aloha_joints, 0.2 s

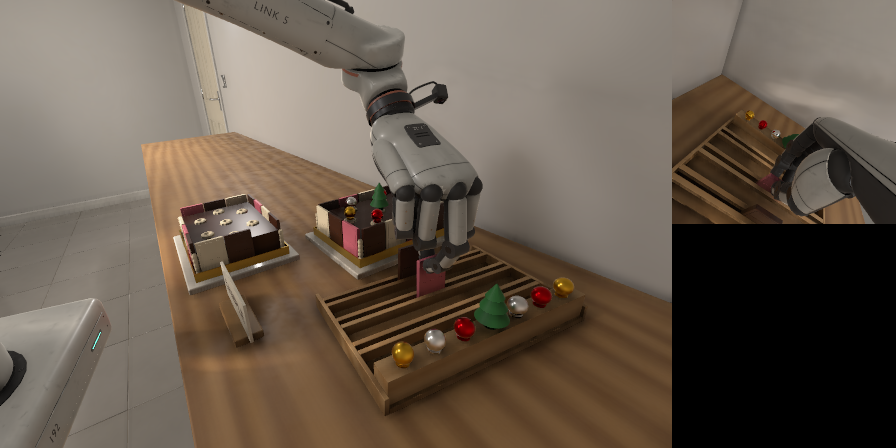R joints -6 29 84 -64 87 81, 686 -63 885, -1 0 -100, 7 -100 0, 2, tips 21 54 176, 34 76 178, 9 77 177, -14 57 90, -30 56 81. Torso joints 395. Camera 438 -406 1121, 27 87 -41, 94 -33 -6
[-0.113, 0.512, 1.468, -1.119, 1.515, 1.411, 0.01, 0.021, 0.054, 0.176, 0.034, 0.076, 0.178, 0.009, 0.077, 0.177, -0.014, 0.057, 0.090, -0.030, 0.056, 0.081, 0.395]

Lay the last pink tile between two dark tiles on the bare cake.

[-0.115, 0.478, 1.427, -1.136, 1.588, 1.332, 0.00, 0.022, 0.064, 0.173, 0.032, 0.071, 0.176, 0.008, 0.074, 0.176, -0.014, 0.057, 0.086, -0.029, 0.057, 0.077, 0.396]
